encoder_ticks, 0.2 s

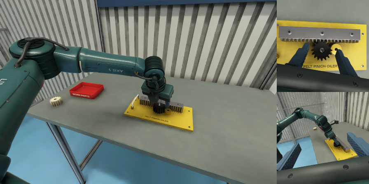R joints 37 39 22 120 -63 86 -21, 367 -228 295, 28 96 -7, 96 -27 10, 110. L joints 110 29 -107 99 -98 66 62, 549 80 70, 46 -9 -89, -20 -98 0, 63. Torso joints 290. Base. Camera 114 29 382, 81 28 -52, 32 -95 0
2466,2488,2301,3408,1328,3030,1805,110,3303,2375,828,3171,934,2797,2749,63,290,0,0,2048

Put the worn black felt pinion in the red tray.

2466,2488,2301,3408,1329,3031,1805,110,3284,2375,818,3176,909,2782,2764,63,291,0,0,2048
